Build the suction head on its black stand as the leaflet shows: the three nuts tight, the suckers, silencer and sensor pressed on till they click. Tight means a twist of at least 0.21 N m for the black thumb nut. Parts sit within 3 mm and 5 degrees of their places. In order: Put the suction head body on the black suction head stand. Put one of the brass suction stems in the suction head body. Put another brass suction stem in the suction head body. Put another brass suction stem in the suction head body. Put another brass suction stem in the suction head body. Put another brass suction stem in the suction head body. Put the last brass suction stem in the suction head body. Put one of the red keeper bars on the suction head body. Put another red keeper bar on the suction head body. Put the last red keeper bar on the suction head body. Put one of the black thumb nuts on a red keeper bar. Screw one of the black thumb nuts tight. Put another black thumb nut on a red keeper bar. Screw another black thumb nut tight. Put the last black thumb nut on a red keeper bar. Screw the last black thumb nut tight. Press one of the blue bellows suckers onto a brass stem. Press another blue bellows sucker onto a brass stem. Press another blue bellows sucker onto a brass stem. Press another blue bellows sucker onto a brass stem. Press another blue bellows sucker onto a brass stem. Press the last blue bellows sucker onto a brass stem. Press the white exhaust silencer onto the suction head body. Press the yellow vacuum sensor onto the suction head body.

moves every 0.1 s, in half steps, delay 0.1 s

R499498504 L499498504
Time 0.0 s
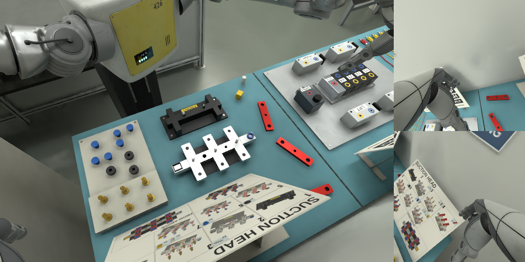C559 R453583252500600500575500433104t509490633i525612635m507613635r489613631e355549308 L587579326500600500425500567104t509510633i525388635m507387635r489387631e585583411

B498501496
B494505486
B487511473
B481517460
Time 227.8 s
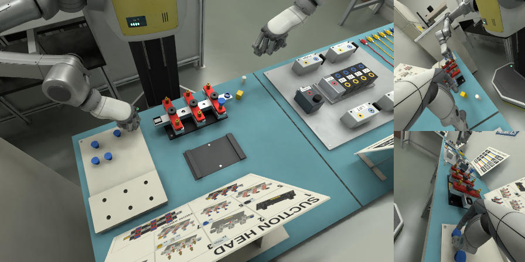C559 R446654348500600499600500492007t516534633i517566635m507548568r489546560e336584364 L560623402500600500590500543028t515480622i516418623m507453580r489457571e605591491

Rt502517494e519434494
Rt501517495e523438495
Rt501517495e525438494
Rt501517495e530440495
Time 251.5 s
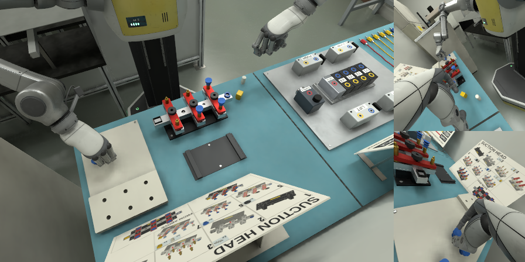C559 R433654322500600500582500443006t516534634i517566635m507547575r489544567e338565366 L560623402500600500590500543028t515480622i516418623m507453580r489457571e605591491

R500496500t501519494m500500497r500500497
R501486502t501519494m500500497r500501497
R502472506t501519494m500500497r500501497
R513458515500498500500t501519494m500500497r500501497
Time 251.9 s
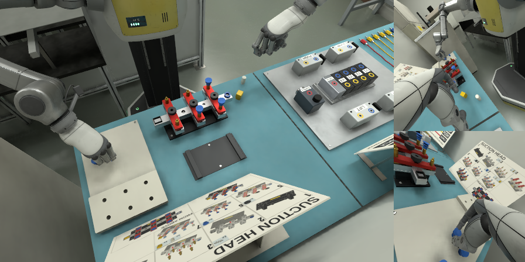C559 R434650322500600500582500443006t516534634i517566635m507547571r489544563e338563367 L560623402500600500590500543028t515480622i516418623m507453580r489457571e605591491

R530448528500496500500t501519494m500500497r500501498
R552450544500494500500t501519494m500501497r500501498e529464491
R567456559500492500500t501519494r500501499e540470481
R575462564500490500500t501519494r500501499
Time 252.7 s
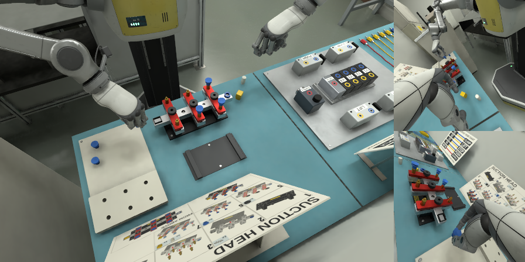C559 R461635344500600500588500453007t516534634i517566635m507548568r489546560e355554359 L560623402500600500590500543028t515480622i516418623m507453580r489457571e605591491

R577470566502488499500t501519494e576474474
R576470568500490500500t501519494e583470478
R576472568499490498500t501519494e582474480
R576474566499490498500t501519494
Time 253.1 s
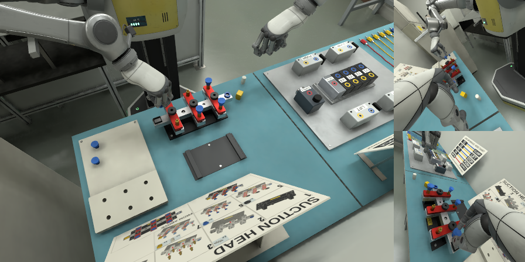C559 R478629359500600500592500460007t516534634i517566635m507548568r489546560e372548354 L560623402500600500590500543028t515480622i516418623m507453580r489457571e605591491

R574476562499490498500t501519494
R564484555501492497500t501519494
R550496545502494499500t501519494
R527506527t501519494
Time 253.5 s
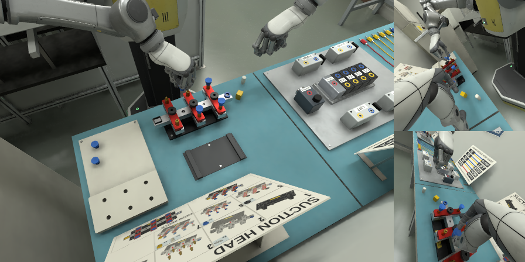C559 R493626370499600500594501465007t516534634i517566635m507548568r489546560e389545351 L560623402500600500590500543028t515480622i516418623m507453580r489457571e605591491

R510510512499498498500t501519494
R499508504t501519494
Rt501519494
Rt501519494
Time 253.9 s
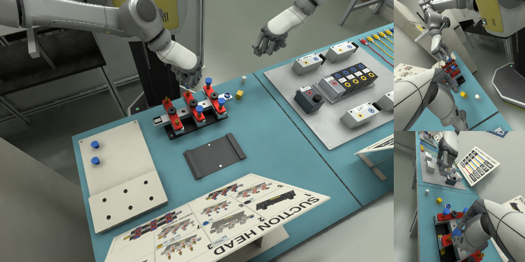C559 R494628372500600500594500466007t516534634i517566635m507548568r489546560e391547350 L560623402500600500590500543028t515480622i516418623m507453580r489457571e605591491

Rt501519494
Rt501519494
Rt501519494
Rt501519494
Rt501519494
R496498501t501519494
Rt501519494
Rt501519494
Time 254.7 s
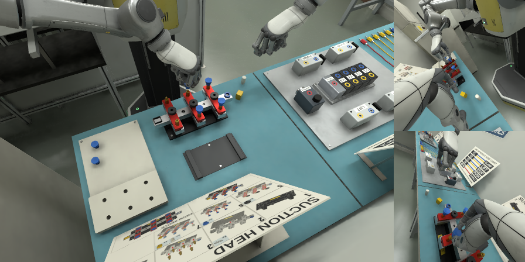C559 R494627371500600500594500466007t516534634i517566635m507548568r489546560e391547350 L560623402500600500590500543028t515480622i516418623m507453580r489457571e605591491

Rt501519494
Rt501519494
Rt501519494
Rt501519494
Rt501519494
Rt501519494
Rt501519494
Rt501519494
Rt501519494
Rt501519494
R494502502501500497500t501519494
R493508504502500493500t501519494
R493510504501500491500t501519494
R494508502t501519494
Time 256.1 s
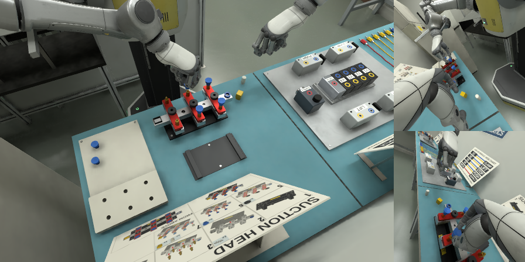C559 R494629372503600501594497466007t516534634i517566635m507548568r489546560e388552349 L560623402500600500590500543028t515480622i516418623m507453580r489457571e605591491

R498506501499500498500t501519494
R500506500t501519494
R500506500t501519494
R498504501t501519494
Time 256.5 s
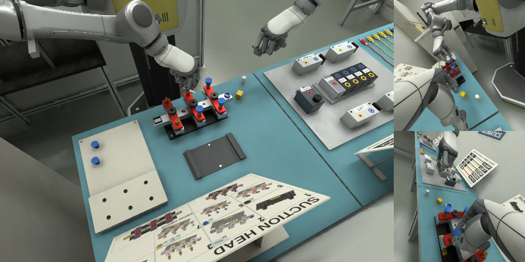C559 R494631372504600501594496466007t516534634i517566635m507548568r489546560e388554348 L560623402500600500590500543028t515480622i516418623m507453580r489457571e605591491

R496502501t501519494
Rt501519494
Rt501519494
Rt501519494
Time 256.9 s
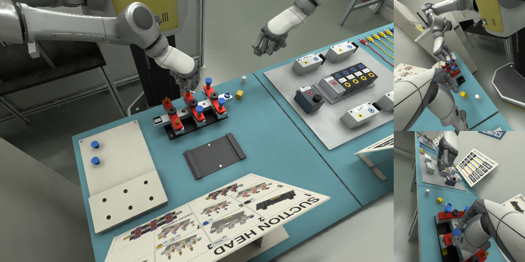C559 R494631372505600501594496466007t516534634i517566635m507548568r489546560e388554348 L560623402500600500590500543028t515480622i516418623m507453580r489457571e605591491

Rt501519494
R498500501t501519494
R498504501t501519494
R497506503t501519494
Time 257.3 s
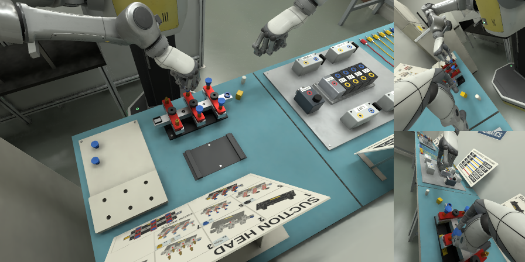C559 R494631371505600501594496466007t516534634i517566635m507548568r489546560e388555347 L560623402500600500590500543028t515480622i516418623m507453580r489457571e605591491

R497506503t501519494
R496506501t501519494e502500499
Rt501519494
R498500501t501519494
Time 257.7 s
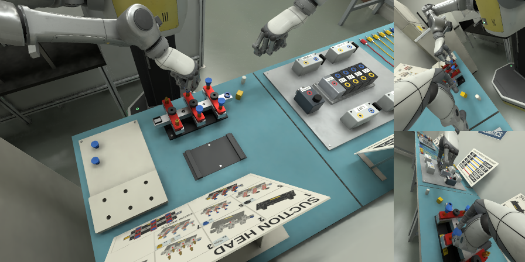C559 R494632372505600501594496466007t516535634i517566635m507548568r489546560e389555347 L560623402500600500590500543028t515480622i516418623m507453580r489457571e605591491

R498496501t501519494
R496494501t501519494
R496494501t501519494
Rt501519494
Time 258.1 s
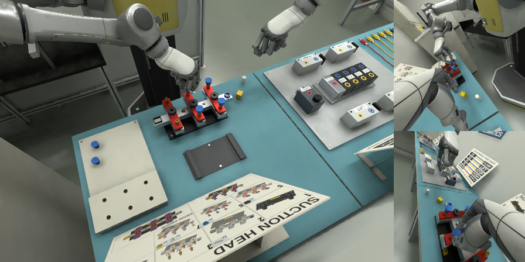C559 R494632372505600501594496466007t516534634i517566635m507548568r489546560e389554348 L560623402500600500590500543028t515480622i516418623m507453580r489457571e605591491

Rt501519494
Rt501519494
Rt500510497i501491497
R498492501t500500499i500499500
Rt500499500i500501500
hold
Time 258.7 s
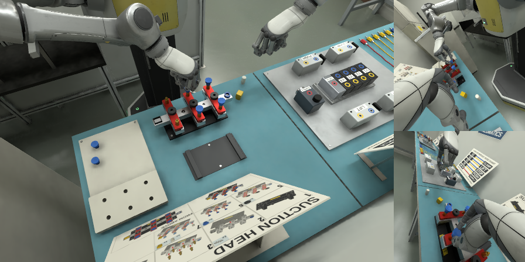C559 R494631371505600501594496466010t515532634i517568635m507548568r489546560e388554348 L560623402500600500590500543028t515480622i516418623m507453580r489457571e605591491

Rt500501500i500501500
Rt500500499
R496492501t499496500i500505500m500500501r500500501
R494478500t499491500i500509500m500501504r500498505
R477476493t498489500i500511500m500499505r500499506
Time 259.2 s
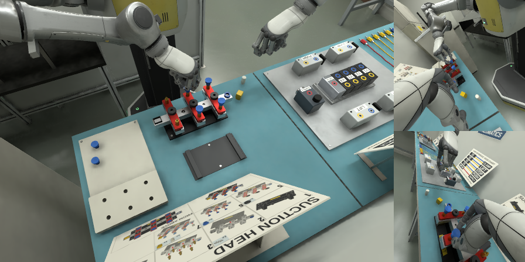C559 R494629371505600501594496466017t515528634i517573635m507549569r489546562e388552349 L560623402500600500590500543028t515480622i516418623m507453580r489457571e605591491

R448484476t499493500m499500506r500499506
R425496463501500502500m499500506r500499506
R412508454m500500506e405498526
R407516452499500503500m500499505r500499503e405502532
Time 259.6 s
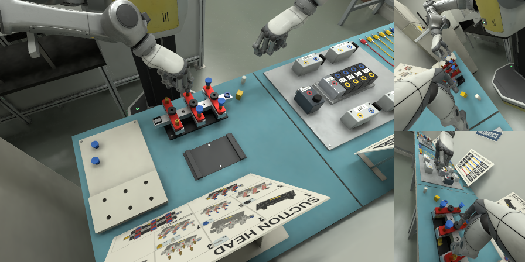C559 R480628364504600501594496466027t514521634i517581635m507548577r489544570e371550353 L560623402500600500590500543028t515480622i516418623m507453580r489457571e605591491

R407518450m500500502e410496539
R407520452m500499501r500500501e420492544
R407518452501500504500e424494545
R407518452e428498546
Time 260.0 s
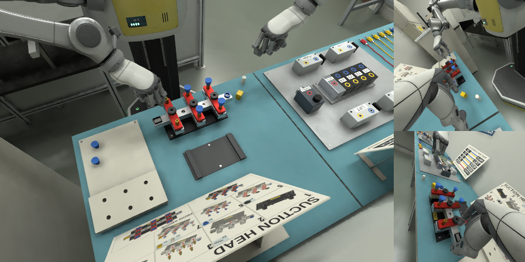C559 R462632354503600500594497466027t514521634i517581635m507547580r489543571e351550362 L560623402500600500590500543028t515480622i516418623m507453580r489457571e605591491

R407518452499500503500e437496547
R407520452499500503500
R407520452
R409520451499500504500
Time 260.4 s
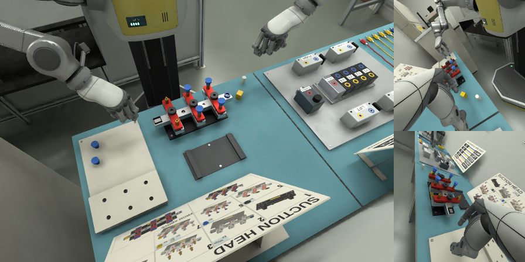C559 R440637343502600500594498466027t514521634i517581635m507547580r489544571e338550373 L560623402500600500590500543028t515480622i516418623m507453580r489457571e605591491

R409520451
R420524458e469512527
R437528467
R457528478
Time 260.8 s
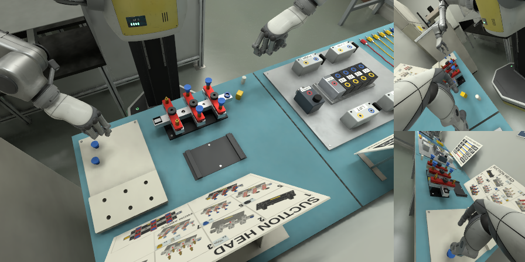C559 R423642333501600500594499466027t514521634i517581635m507547580r489544571e331552380 L560623402500600500590500543028t515480622i516418623m507453580r489457571e605591491

R480522490
R494514500
Re501510496
hold
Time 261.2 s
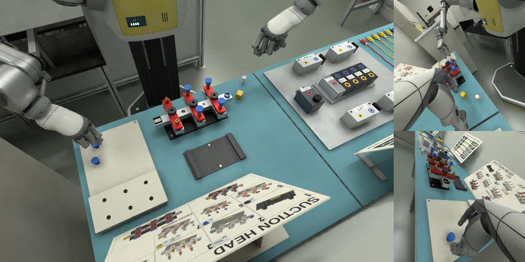C559 R421646332501600500594499466027t514521634i517581635m507547580r489544571e330553380 L560623402500600500590500543028t515480622i516418623m507453580r489457571e605591491

hold
hold
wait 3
R501500502
hold
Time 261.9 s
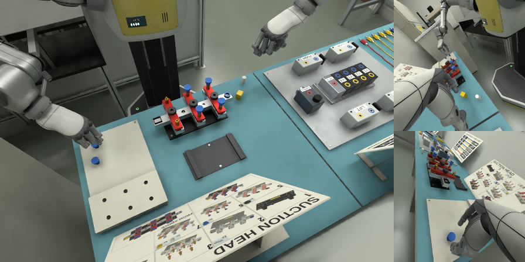C559 R420646332500600500594500466027t514521634i517581635m507547580r489544571e330554380 L560623402500600500590500543028t515480622i516418623m507453580r489457571e605591491

hold
hold
R499510503t501504500i500497500
R499524503501502502500t501507500i500494500
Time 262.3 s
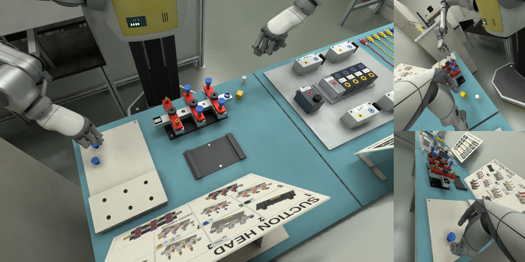C559 R421647332500600500594500466026t514521634i517580635m507547580r489544571e330554379 L560623402500600500590500543028t515480622i516418623m507453580r489457571e605591491

R500530500t502510500i500491500
R500528500t502511500i500489500
R499520503t500501500i500499500
R499510503t500507498i500492498m500500499r500500499
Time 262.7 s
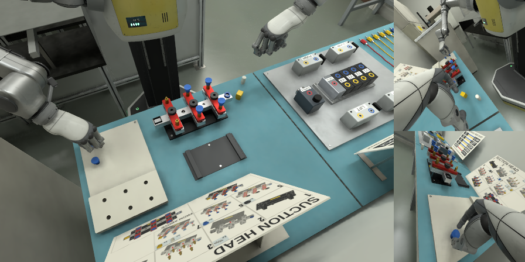C559 R421653332499600501594501466010t516532634i517570636m507547580r489544571e331558377 L560623401500600500590500543028t515480622i516418623m507453580r489457571e605591491

R499504503t501514496i502485496m500500497r500500497
Rt502520494i503480494m500500496
Rt502518495r500500497
Rt501518494m500500497r500500497
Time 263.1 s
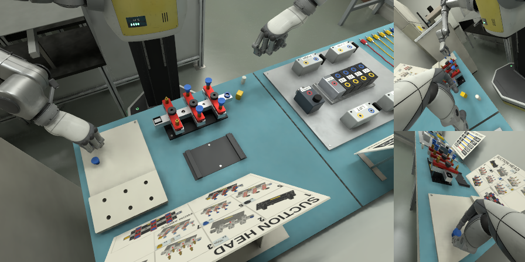C559 R421653332499600500594501466006t516534634i517567635m507547576r489544568e331558376 L560623402500600500590500543028t515480622i516418623m507453580r489457571e605591491

Rt501518494m500500497r500500497
Rt501518494m500500497r500500497
R498496501t501517494m500500497r500501497
R501486502t501517494m500500497r500501497
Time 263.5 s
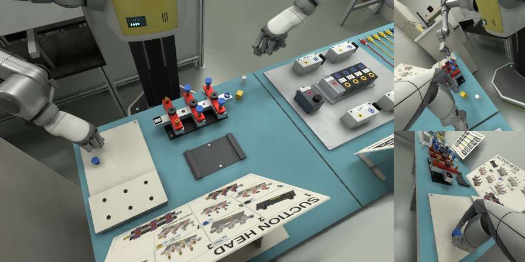C559 R421653332500600500594501465006t516535633i517567635m507547572r489544564e331558376 L560623402500600500590500543028t515480622i516418623m507453580r489457571e605591491

R505474503t501517494m500500497r500501497
R525464507t501517495m500500497
R549460510t501517495m500501498r500501498
R574458514t501517495m500501498
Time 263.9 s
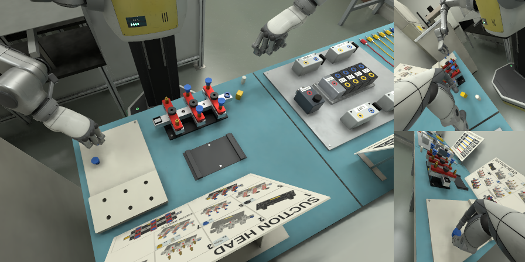C559 R428645333499600500594501465006t516535634i517567635m507547569r489545561e333555376 L559623402500600500590500543028t515480622i516418623m507453580r489457571e605591491

R590458518t501517494m500502499r500502499e554482458
R596460518t502517494m500501499e561480453
R596462518t502517494e565484454
R594462519t502517494e570484457
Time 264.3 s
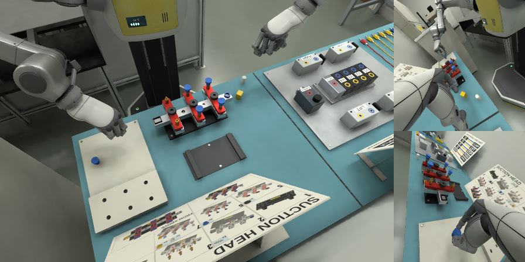C559 R449637336499600501594501466007t516535633i517567635m507549568r489547560e345551366 L560623402500600500590500543028t515480622i516418623m507453580r489457571e605591491

R594462519t502517495
R596460518t502517495
R596462518t502517495
R594464519t502517494
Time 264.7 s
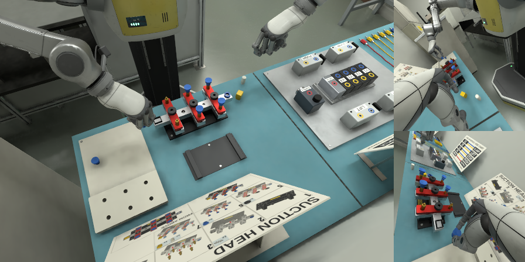C559 R467630339499600501594501465007t516535634i517567635m507549568r489547560e362547358 L560623402500600500590500543028t515480622i516418623m507453580r489457571e605591491

R592466519t502517494e588476479
R581476516t502517494
R563490514t502517494
R534502508t502517495
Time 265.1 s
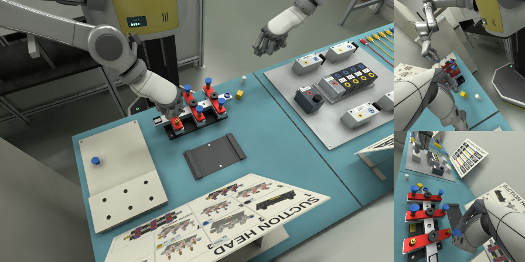C559 R487626343499600501594501466007t516535633i517567635m507549568r489547560e378543354 L560623402500600500590500543028t515480622i516418623m507453580r489457571e605591491

R511510503t502517495
Rt502517495
Rt502517494
Rt502517494
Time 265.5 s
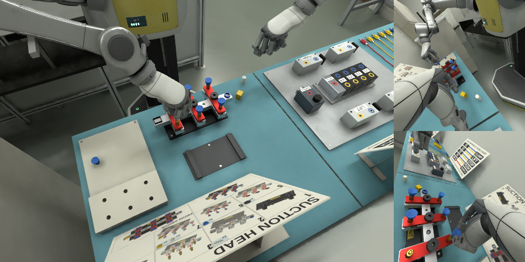C559 R487627343499600500594501466007t516535634i517567635m507549568r489547560e380545353 L560623402500600500590500543028t515480622i516418623m507453580r489457571e605591491

Rt502517494
Rt502517494
Rt502517495
Rt502517495
hold
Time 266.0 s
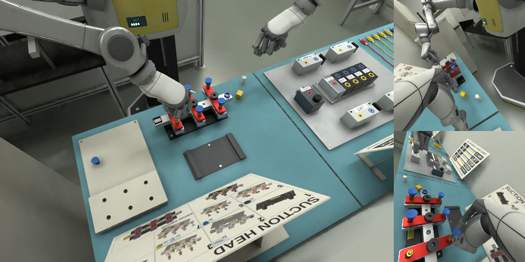C559 R487627343499600500594501466007t516535634i517567635m507549568r489547560e380545353 L560623402500600500590500543028t515480622i516418623m507453580r489457571e605591491

Rt502517494
R496498501
hold
hold
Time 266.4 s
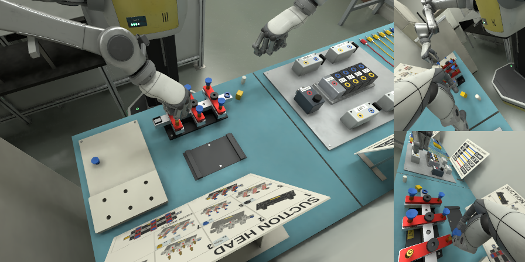C559 R487627343499600500594501466007t516535633i517567635m507549568r489547560e380545353 L560623402500600500590500543028t515480622i516418623m507453580r489457571e605591491

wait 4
R495506504502500499500
R492512507503500497500
R493510504
R496506499
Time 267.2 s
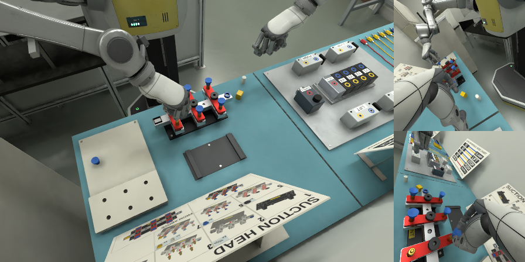C559 R486629343500600502594500466007t516535633i517567635m507549568r489547560e378547352 L560623402500600500590500543028t515480622i516418623m507453580r489457571e605591491

R499506498
R500506500
R498504501
R496504501
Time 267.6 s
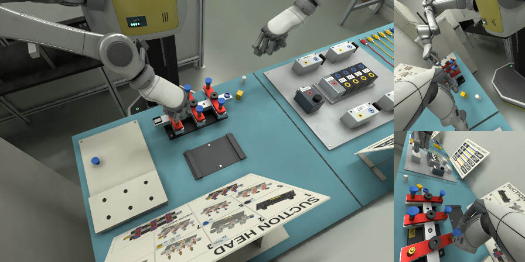C559 R487630343501600502594500466007t516535633i517567635m507549568r489547560e379549352 L560623402500600500590500543028t515480622i516418623m507453580r489457571e605591491

hold
R499500503
hold
hold
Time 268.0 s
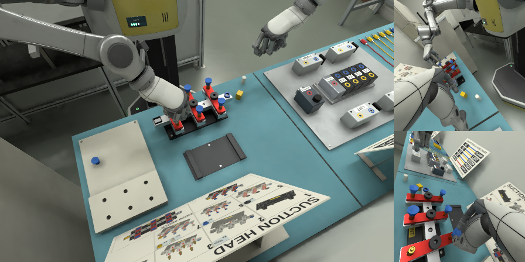C559 R487631343501600502594500466007t516535633i517567635m507549568r489547560e379549351 L560623402500600500590500543028t515480622i516418623m507453580r489457571e605591491

R496502501
R496504501
R497506503
R497506503
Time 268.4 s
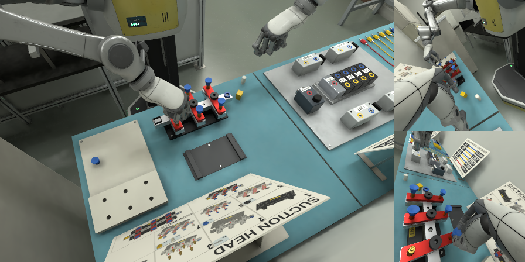C559 R487631343501600502594500466007t516535633i517567635m507549568r489547560e378550351 L560623402500600500590500543028t515480622i516418623m507453580r489457571e605591491

R497506503
hold
R498500501
R498494501
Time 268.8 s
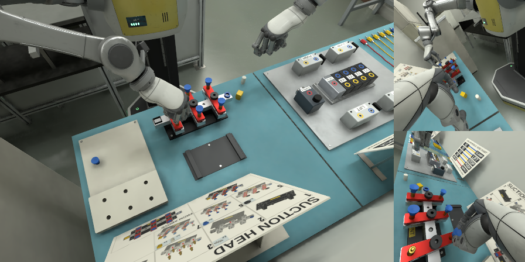C559 R487632343501600502594500466007t516535633i517567635m507549568r489547560e378550351 L560623402500600500590500543028t515480622i516418623m507453580r489457571e605591491

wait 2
R497494503t502513496i501487496
Rt501505499i501496499
Rt500499500i501500500
Ri501500500
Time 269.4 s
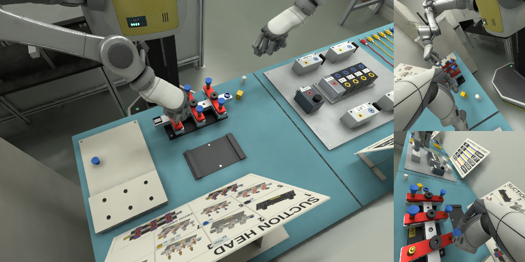C559 R487631343501600502594500466009t516533634i518568635m507549567r489547560e378549351 L560623402500600500590500543028t515480622i516418623m507453580r489457571e605591491

Rt500499500i500501500
R498494501
R498484501t500497500i500502500
R492472501t499493500i499507500m500499504r500498503
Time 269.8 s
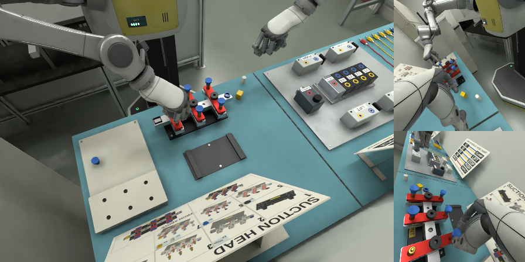C559 R487630343501600502594500466011t516532634i518569635m507549567r489547560e378548352 L560623402500600500590500543028t515480622i516418623m507453580r489457571e605591491

R470468491498496501500t498490500i499511500m500498507r500497507e478466522
R443472480498492501500i499508500m500498508r500497507e457466528
R422490472500490500500t499495500m500500507r500499506e440482529
R409512466500490500500i500501500m500500505r500500504e434500525
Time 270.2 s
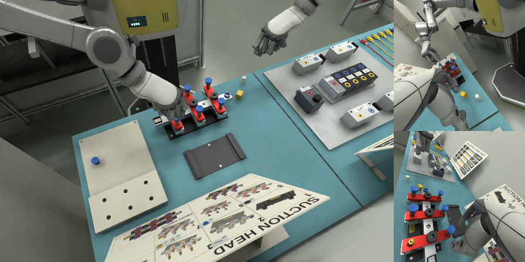C559 R476625339501600501595500470025t514522634i517580635m507546576r489544568e369543358 L560623402500600500590500543028t515480622i516418623m507453580r489457571e605591491

R404524463500488500500m500501504r500500503
R404528463501488502500i500501500
R406528463501490502500r500500501
R407528464499490503500
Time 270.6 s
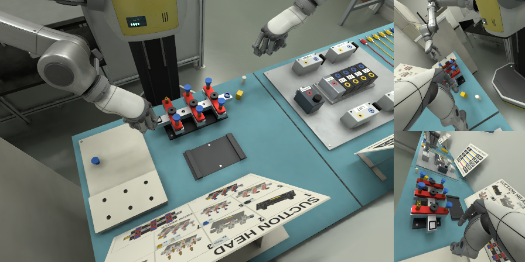C559 R459630332501600501597500477026t514521634i517580635m507547580r489544571e355546363 L560623402500600500590500543028t515480622i516418623m507453580r489457571e605591491

R405528465499488503500
R405528465499488503500e449534518
R407530464499488503500e455536516
R411534465499488503500e461536515
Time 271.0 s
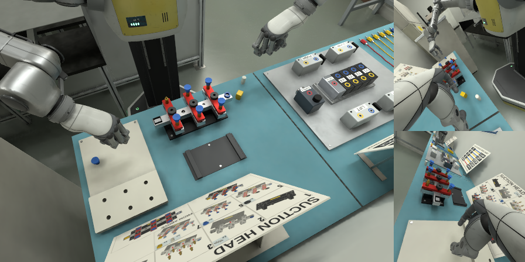C559 R436637323500600500599500486027t514521634i517581635m507547580r489544571e342554368 L560623402500600500590500543028t515480622i516418623m507453580r489457571e605591491

R428534472500490500500
R448534481500494500500
R472528490
R489518497
